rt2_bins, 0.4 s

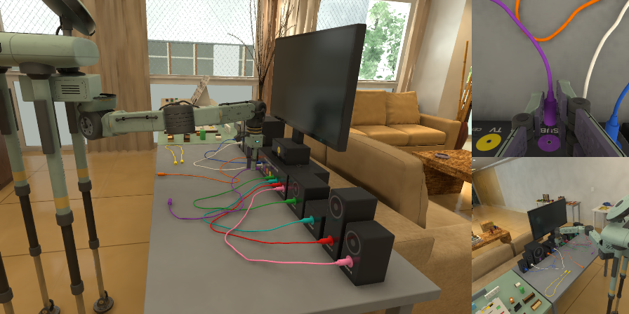R 824 -33 59, 0 0 -100, -1 100 0, 13. Base. Camera 472 -1157 487, 23 92 -32, 97 -23 4

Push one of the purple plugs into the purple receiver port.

0 141 128 128 128 128 128 254 128 128 128
